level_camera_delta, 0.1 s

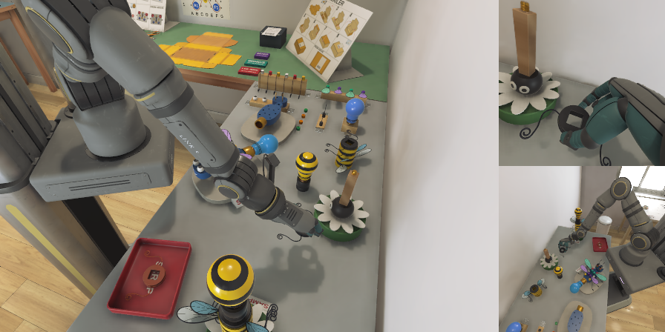R 113 517 345, 29 90 34, 77 -1 -64, 28, tips 13 10 104, 12 64 105, 5 38 53. Base. Camera 594, -1 70 72, 100 2 0

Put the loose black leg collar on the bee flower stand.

R511437507500500500485t500513498i501488498m500500500 B500500500
